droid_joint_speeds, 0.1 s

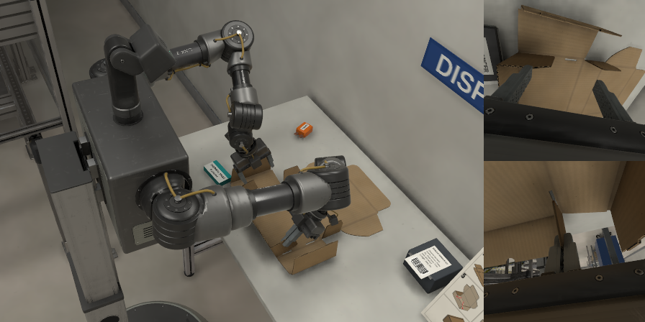R joints 85 6 -127 68 -73 43 -34, 435 -150 952, -63 0 -78, 1 -100 -1, 2. L joints 95 8 -120 120 -70 -28 113, 459 103 1004, 34 2 -94, 94 4 34, 93. Torso joints 885. Base. Camera -132 -946 2260, 32 63 -71, 91 -42 4

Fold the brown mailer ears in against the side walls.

[0.00, 0.01, 0.01, 0.01, 0.00, -0.01, 0.01, 1.00, -0.11, 0.00, -0.05, -0.06, 0.04, -0.13, -0.08, 0.15, 0.000, 0.000, 0.000, 0.00]
